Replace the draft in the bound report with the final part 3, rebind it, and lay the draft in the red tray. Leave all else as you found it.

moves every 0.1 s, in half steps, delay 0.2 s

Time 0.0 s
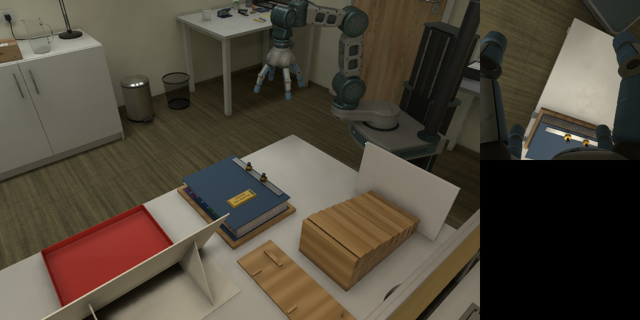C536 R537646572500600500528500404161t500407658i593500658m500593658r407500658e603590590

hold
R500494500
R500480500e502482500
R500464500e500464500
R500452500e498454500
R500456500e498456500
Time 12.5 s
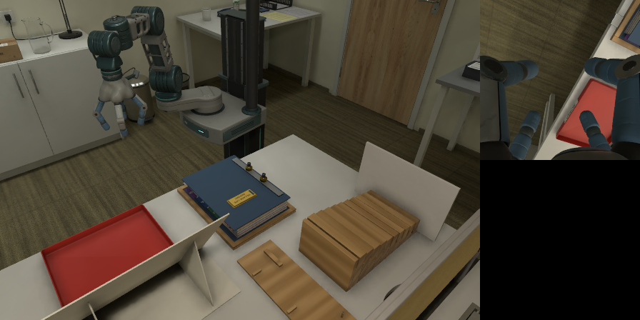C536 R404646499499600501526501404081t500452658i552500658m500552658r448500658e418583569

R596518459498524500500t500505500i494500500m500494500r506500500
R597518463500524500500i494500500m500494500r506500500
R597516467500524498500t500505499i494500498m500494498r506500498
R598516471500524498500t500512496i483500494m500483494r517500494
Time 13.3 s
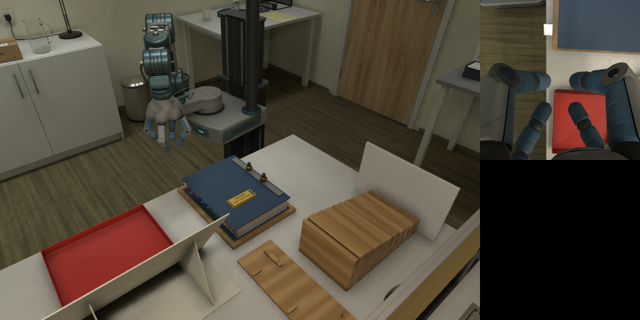C536 R444654483500600500490500400037t500472655i528500655m500528655r472500655e432585554

R603516494500524498500
R604516498500524498500
R604518502500524500500
R603516506498524500500
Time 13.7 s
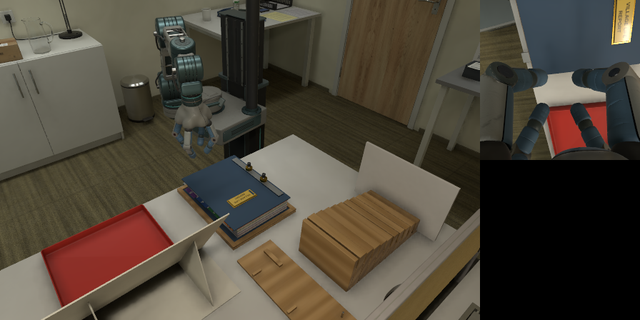C536 R466657480500600500473500404050t500466658i534500657m500534658r466500657e442587548

R602516511498524500500
R601516517500524498500
R602516521500524498500e546514487
R598516524500524498500
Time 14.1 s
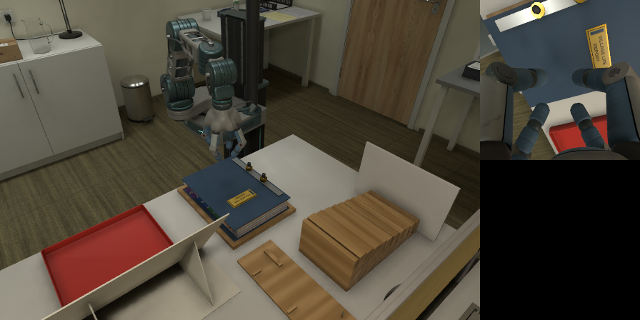C536 R490661482499600500454500411050t500465658i534500658m500534658r466500658e455588543

R588516524500522500500
R576512522500518500500
R552508516500512498500
R531504512500506498500
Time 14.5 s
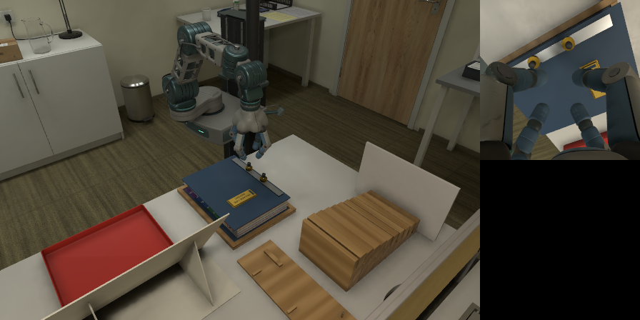C536 R510665487499600500440500420050t500465658i534500658m500534658r466500658e465591541

R513502506
R506502501500502500500
R500500500
hold
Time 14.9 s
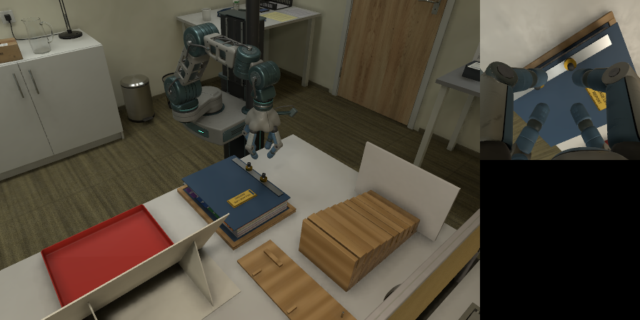C536 R516666489500600500437500423050t500465658i534500658m500534658r466500658e467591541

hold
hold
R495504505t500505500i495500500m500495500r505500500
R488512512
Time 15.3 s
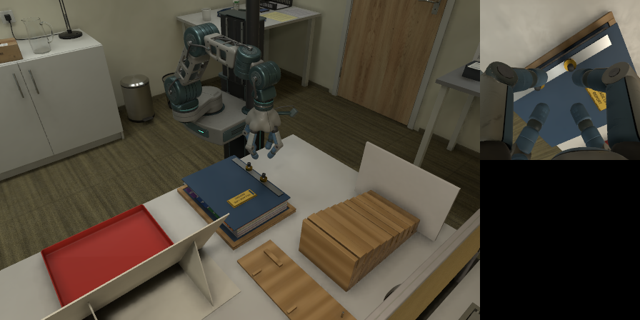C536 R516666489500600500436500423050t500465658i534500658m500534658r466500658e467591541

R478522523t500505500i495500500m500495500r505500500
R471534530
R466544535t500506498i490500497m500490497r510500497
R464552535t500503500i497500500m500497500r503500500
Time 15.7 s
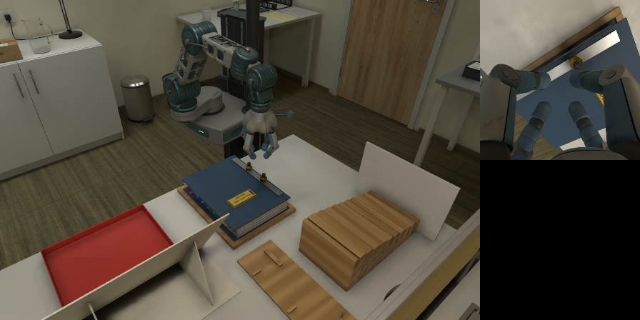C536 R513669492500600500436500423040t500470658i530500658m500530658r470500658e465590543

R471552528t500509497i487500495m500487495r513500495
R479548520t500499501i501500501m500501501r499500501
R490540510t500499501i503500501m500503501r497500501
R495530505
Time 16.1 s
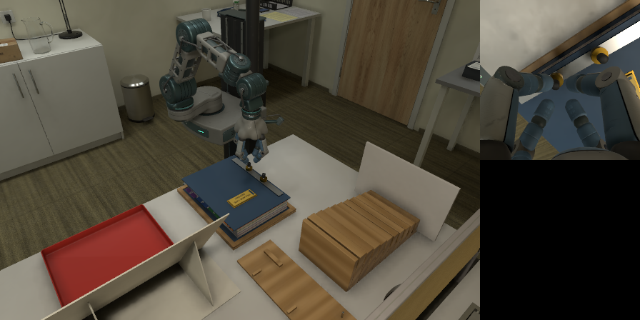C536 R506680498500600500436500423026t500477656i521500655m500521655r479500655e460589547

R498522500
R500514500
R500508500
R500504500
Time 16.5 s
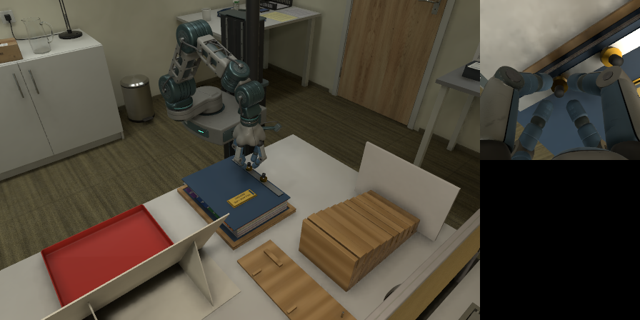C536 R505686499500600500436500423033t500474658i526500657m500526657r474500657e460590547

hold
hold
Rt500505500i496500500m500496500r504500500
hold
Rt500505500i496500500m500496500r504500500
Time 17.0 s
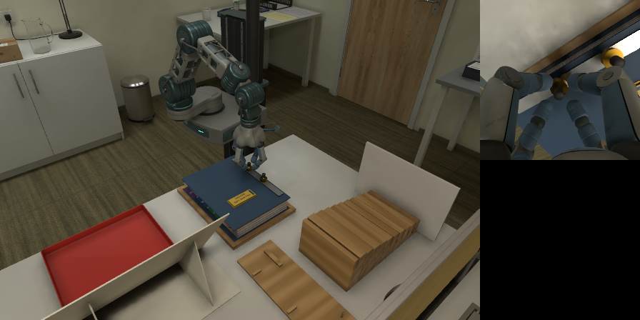C536 R506687499500600500436500423034t500474658i526500657m500526657r474500657e461590546

Rt500506500i496500500m500496500r504500500
Rt500505500i496500500m500496500r504500500
Rt500506499i496500500m500496500r504500500
Rt500506499i496500500m500496500r504500500
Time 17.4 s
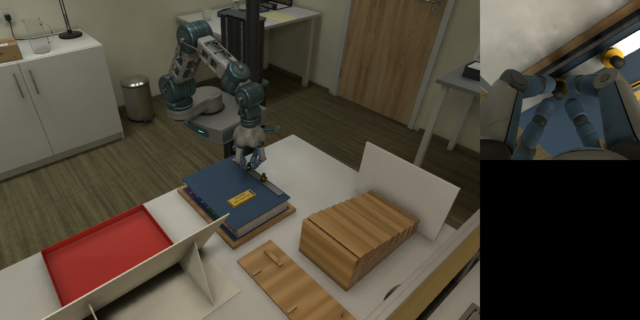C536 R506687499500600500436500423024t500480658i522500657m500522657r478500657e461590546

Rt500505500i496500500m500496500r504500500
Rt500499500i496500500m500496500r504500500
Ri496500500m500496500r504500500
Rt500499499i496500500m500496500r504500500
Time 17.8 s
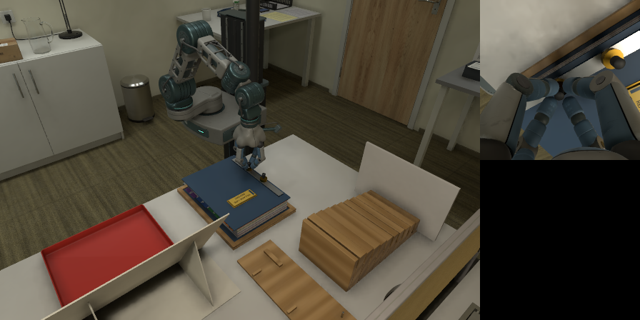C536 R506687500500600500436500423014t500485658i518500657m500518657r482500657e461590546

Ri495500500m500495500r502500500
Ri501500500m500495500r499500500
Rt500505498i494500497m500494497r507500497
Rt500513493i481500488m500482488r521500488
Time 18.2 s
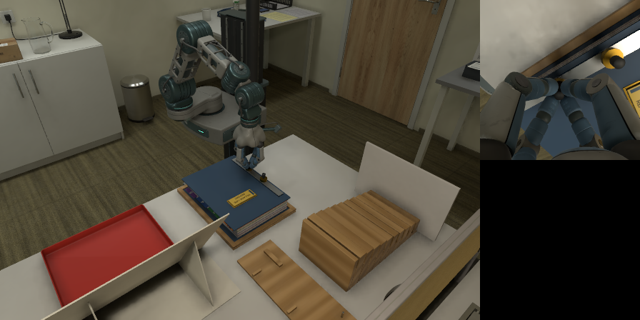C536 R506686499500600500436500423012t500484658i514500658m500514658r485500658e461590546

Rt500520488i470500480m500472480r531500480
Rm500472480
Rt500519489r529500480
Rt500519489i471500480r530500479
Rm500472480
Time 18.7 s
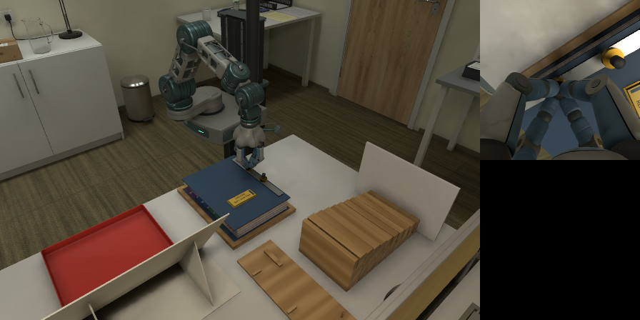C536 R505687499500600500436500423007t500486656i512500656m500511656r487500657e461590546

Rt500520488i470500479m500471479r531500478
Ri469500478
Rm500470478r532500477
Rt500521487i468500477m500470477r532500476
hold
R500496502
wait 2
R503492504
R507486507
R507480507
R507482507
hold
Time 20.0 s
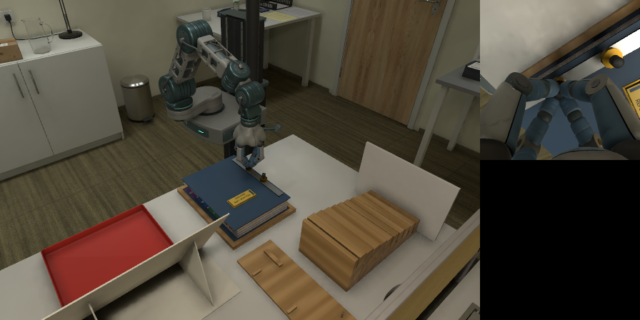C536 R506685500500600500436500423007t500486656i512500657m500511656r487500657e460590547

R500496502
hold
hold
hold
